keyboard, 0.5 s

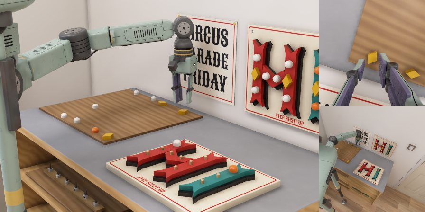R 77 486 1652, 0 100 0, -85 0 53, 30. Base. Camera 556, 0 30 95, 100 1 0

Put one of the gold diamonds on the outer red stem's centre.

> f2 w1
